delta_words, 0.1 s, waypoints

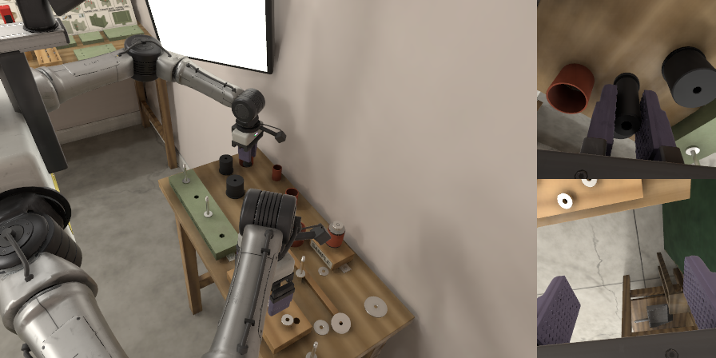R 24 593 378, 0 100 0, 53 0 -85, 94. L -22 744 919, 0 100 0, -48 1 -88, 20. Base. Camera 842, 4 67 74, 100 -6 0

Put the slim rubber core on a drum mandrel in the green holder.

R left 1 down 1 tipaway 0 L left 108 up 55 near 36 tipaway 0 close 4 B500500500
